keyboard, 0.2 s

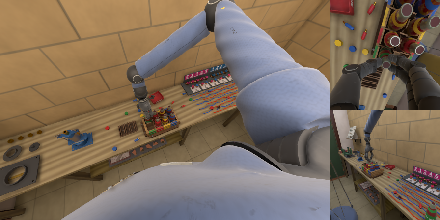R -136 749 445, 1 100 -2, 61 -2 -79, 14, tips 0 -19 176, 15 16 178, -15 19 178. Base. Head -15 57. Camera 1725, 0 84 54, 100 0 0

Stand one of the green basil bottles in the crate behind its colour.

> z3 thumb 0 -9 2 index 0 8 2 middle 0 8 2
